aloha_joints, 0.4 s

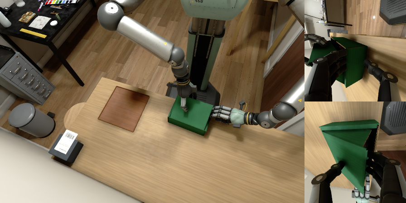R joints 93 23 -116 112 -49 -17 0, 475 -6 942, 20 26 -94, -98 14 -17, 53, tips 0 -36 146, 23 35 147, 0 34 147, -23 34 146. L joints 59 51 -94 82 -38 38 24, 480 148 882, -11 -83 -55, 8 55 -83, 43, tips 0 31 145, 23 -29 147, 0 -29 146, -23 -29 147. Torso joints 838. Base. Camera 915 12 1774, -43 -22 -88, -29 95 -9
[1.036, 0.892, -1.638, 1.433, -0.669, 0.664, 0.419, 0.34, 0.000, 0.031, 0.145, 0.023, -0.029, 0.147, 0.000, -0.029, 0.146, -0.023, -0.029, 0.147, 1.622, 0.401, -2.033, 1.951, -0.847, -0.300, -0.001, 0.42, 0.000, -0.036, 0.146, 0.023, 0.035, 0.147, 0.000, 0.034, 0.147, -0.023, 0.034, 0.146, 0.838, 0.000, 0.000, 0.000]

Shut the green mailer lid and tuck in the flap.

[1.033, 0.887, -1.645, 1.431, -0.671, 0.641, 0.420, 0.22, 0.000, 0.031, 0.144, 0.023, -0.019, 0.145, 0.000, -0.020, 0.145, -0.023, -0.021, 0.145, 1.618, 0.376, -2.042, 1.950, -0.861, -0.339, 0.015, 0.41, 0.000, -0.035, 0.145, 0.023, 0.031, 0.146, 0.000, 0.034, 0.147, -0.023, 0.034, 0.146, 0.838, 0.000, 0.000, 0.000]
